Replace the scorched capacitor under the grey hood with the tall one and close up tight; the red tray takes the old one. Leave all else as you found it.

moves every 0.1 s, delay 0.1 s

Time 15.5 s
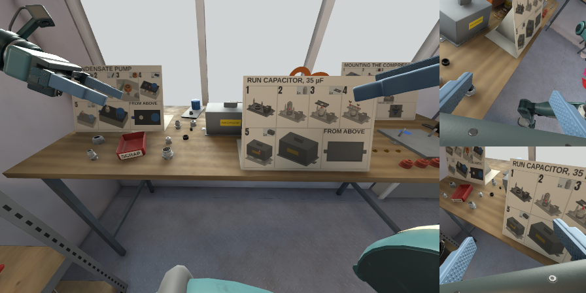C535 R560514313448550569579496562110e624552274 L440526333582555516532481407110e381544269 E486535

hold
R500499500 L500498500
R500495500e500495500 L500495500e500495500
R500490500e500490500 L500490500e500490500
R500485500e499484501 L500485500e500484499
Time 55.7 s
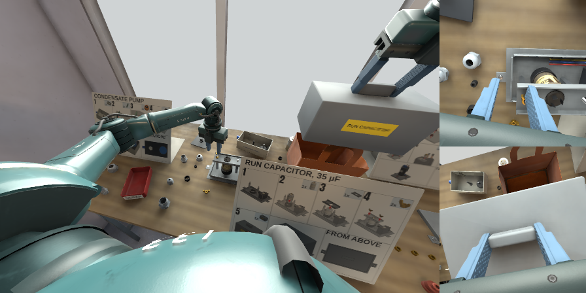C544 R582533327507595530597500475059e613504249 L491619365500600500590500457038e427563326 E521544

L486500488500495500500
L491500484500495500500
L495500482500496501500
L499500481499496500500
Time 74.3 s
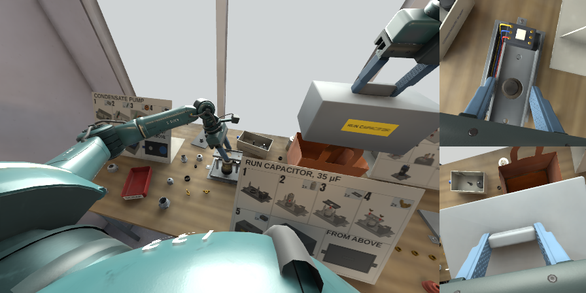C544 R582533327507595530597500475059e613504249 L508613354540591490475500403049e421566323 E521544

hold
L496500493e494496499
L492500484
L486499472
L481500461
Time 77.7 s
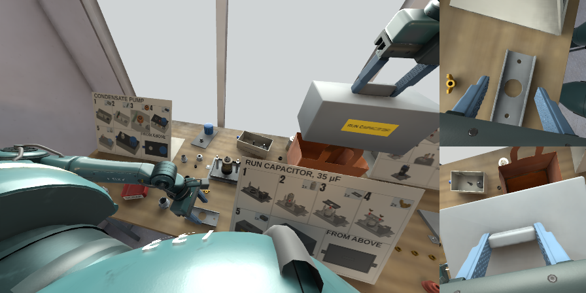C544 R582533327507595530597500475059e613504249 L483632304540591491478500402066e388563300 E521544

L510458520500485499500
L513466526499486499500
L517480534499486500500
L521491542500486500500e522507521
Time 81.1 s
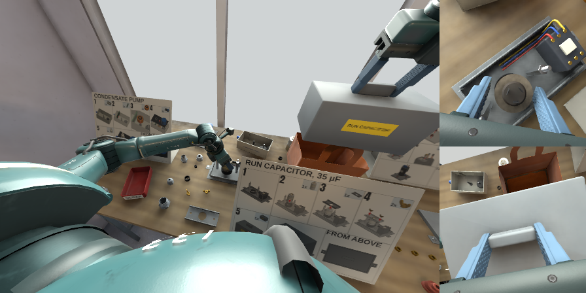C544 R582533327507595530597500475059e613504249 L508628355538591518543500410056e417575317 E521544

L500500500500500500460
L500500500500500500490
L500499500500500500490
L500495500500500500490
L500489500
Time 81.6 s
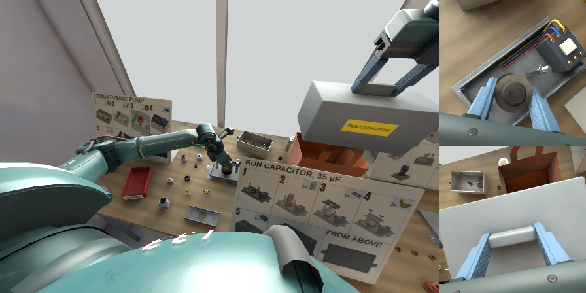C544 R582533327507595530597500475059e613504249 L508628355538591518543500410044e417575317 E521544

L500476500
L500464500
L499454500
L499450500
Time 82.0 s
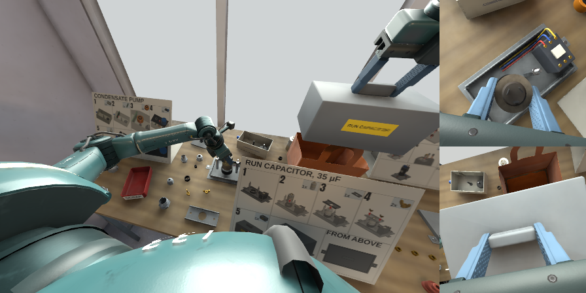C544 R582533327507595530597500475059e613504249 L508619355538591518543500410044e417571319 E521544

L500459500
L501472500
L500486500
hold
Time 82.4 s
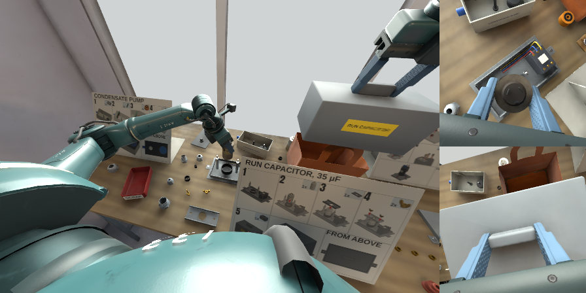C544 R582533327507595530597500475059e613504249 L508602355538591518543500410044e417565322 E521544

hold
hold
L490500498500498500500
L478500495500495500500
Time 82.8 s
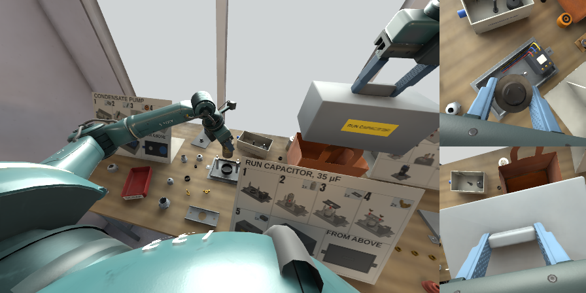C544 R582533327507595530597500475059e613504249 L508601355538591518544500410044e417565322 E521544

L462499492500492500500
L450500490500490500500
L445500489500489500500
L444500488500489500500
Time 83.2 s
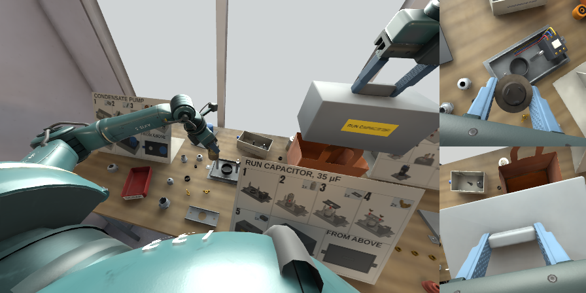C544 R582533327507595530597500475059e613504249 L490601352535591523555500416044e404562315 E521544

L445499489500489500500
L444500489500489500500
L443500488500489500500
L444500488500488500500
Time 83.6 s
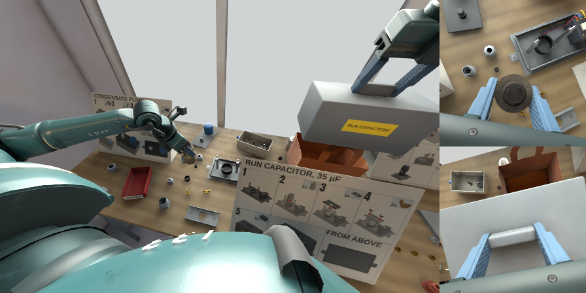C544 R582533327507595530597500475059e613504249 L467601347531590529567500426044e384552300 E521544

L444499489499488500500
L444500489499489500500
L443500489500489500500e488457453
L444500488500489501500
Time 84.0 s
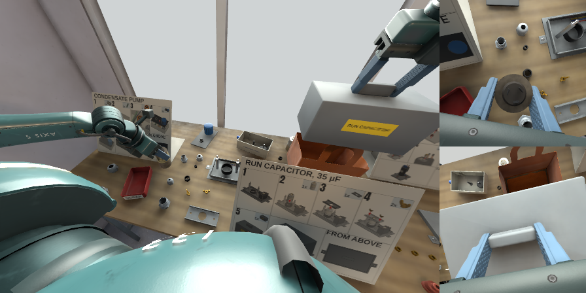C544 R582533327507595530597500475059e613504249 L443601342526591533579499439044e374532281 E521544

L445501489500488501500
L447507489500488501500
L456520491500488500500
L467532493500489500500
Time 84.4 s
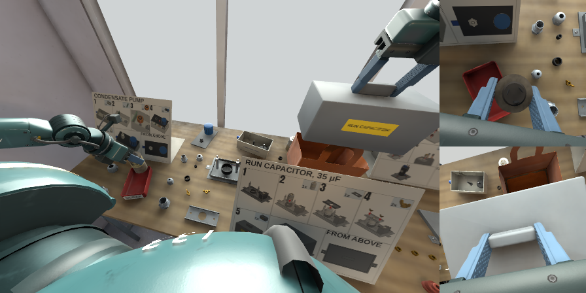C544 R582533327507595530597500475059e613504249 L420603338520591538588500453044e372518264 E521544

L479533496499492500500
L488526498499494500500
L494514499
hold
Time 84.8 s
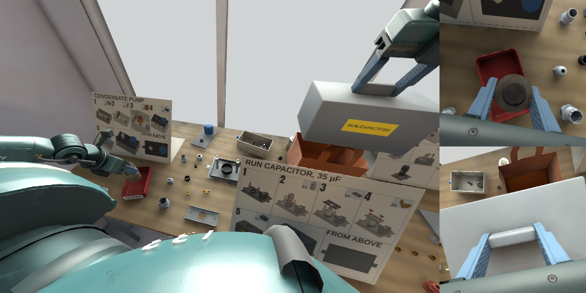C544 R582533327507595530597500475059e613504249 L412616336516591539593500464044e372518265 E521544

hold
hold
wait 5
L499505502
L498512504
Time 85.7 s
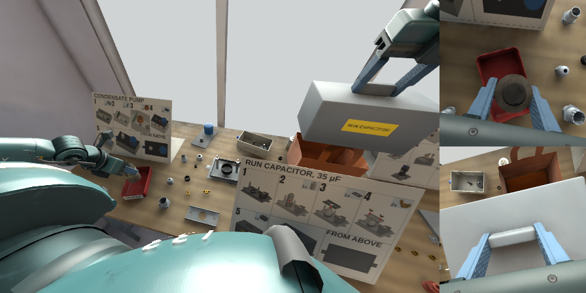C544 R582533327507595530597500475059e613504249 L412616336515591539593500464044e372519266 E521544

L498521504
L498526502
L498523501
L499517500
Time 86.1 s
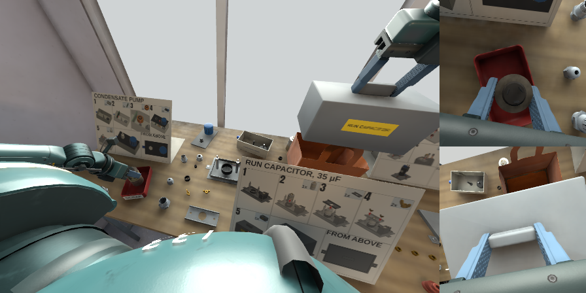C544 R582533327507595530597500475059e613504249 L411625338516591539593500464044e372524270 E521544

L500510500
L500505500501500500500
hold
L500504500
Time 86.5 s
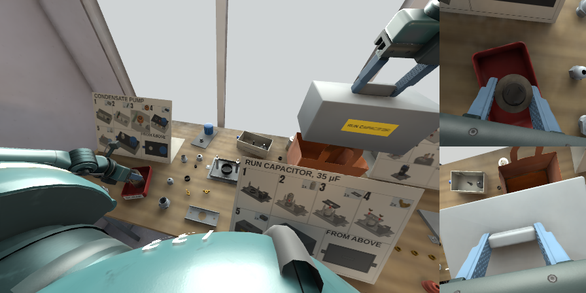C544 R581533327507595530597500475059e613504249 L411629338515590540593500464044e372526273 E521544

hold
hold
L500502500
L500501500499500500522
hold
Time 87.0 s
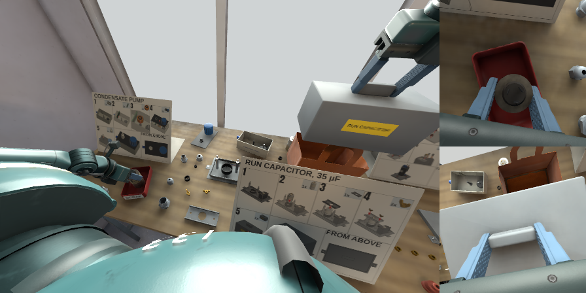C544 R582533327507595530597500475059e613504249 L411628338515591540593500464044e372526272 E521544

L500501500500500500500
hold
hold
hold
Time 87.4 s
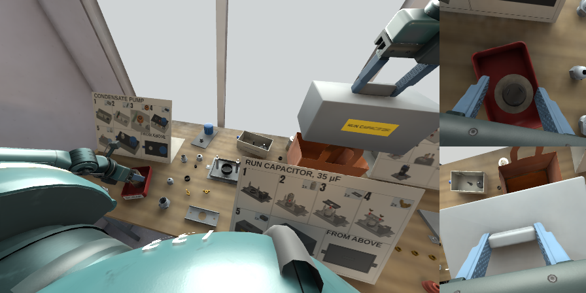C544 R582533327507595530597500475059e613504249 L411629338515591539593500464066e372526272 E521544

L500499500
L500494500
L500487500
L500477499
L499468500
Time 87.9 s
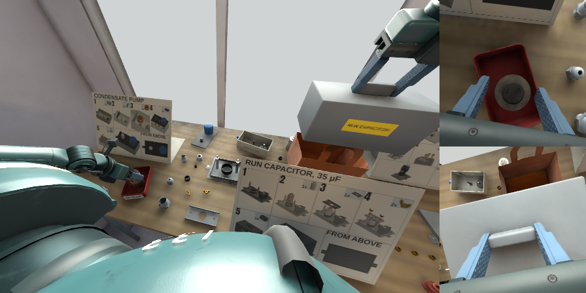C544 R582533327507595530597500475059e613504249 L411625338515591539593500464066e372525271 E521544

L500462499
L500461500
L500467500e502487483
L500478500
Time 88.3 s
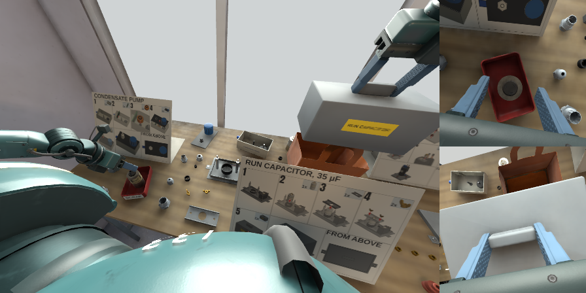C544 R582533327507595530597500475059e613504249 L411609338515591539593500464066e373516264 E521544

L500489500
hold
hold
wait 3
L499501500
